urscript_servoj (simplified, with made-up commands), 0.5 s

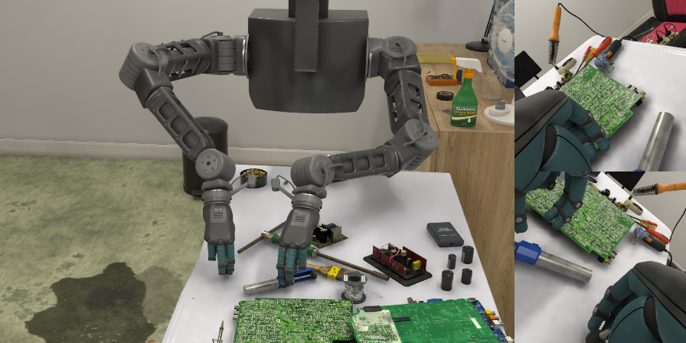R joints 100 31 -125 86 -116 37 -114, 658 -140 25, 0 1 -100, 98 17 0, 12, tips 15 33 124, 23 60 125, 6 61 124, -10 44 56. L joints 61 10 -61 66 28 -63 41, 712 5 48, 10 -2 -99, -98 17 -10, 33, tips 15 -23 124, 24 -71 126, 6 -71 125, -10 -40 66. Torso joints 216. Camera 1985 87 820, -91 -11 -39, -12 99 0
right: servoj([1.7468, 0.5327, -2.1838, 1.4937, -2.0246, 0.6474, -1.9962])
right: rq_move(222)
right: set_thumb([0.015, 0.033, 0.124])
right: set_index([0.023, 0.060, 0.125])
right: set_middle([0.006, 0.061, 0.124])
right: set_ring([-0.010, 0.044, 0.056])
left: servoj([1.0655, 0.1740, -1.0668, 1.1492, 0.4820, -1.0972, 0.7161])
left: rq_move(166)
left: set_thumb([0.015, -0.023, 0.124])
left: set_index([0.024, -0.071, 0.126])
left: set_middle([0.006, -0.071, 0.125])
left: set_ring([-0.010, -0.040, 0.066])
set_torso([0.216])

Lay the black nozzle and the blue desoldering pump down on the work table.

right: servoj([1.7246, 0.5256, -2.1875, 1.4796, -2.0508, 0.6347, -1.9835])
right: rq_move(255)
right: set_thumb([0.017, 0.046, 0.120])
right: set_index([0.022, 0.052, 0.122])
right: set_middle([0.006, 0.056, 0.122])
left: servoj([1.0657, 0.1869, -1.0618, 1.1876, 0.4837, -1.1255, 0.7233])
left: rq_move(165)
left: set_thumb([0.015, -0.022, 0.124])
left: set_index([0.024, -0.071, 0.125])
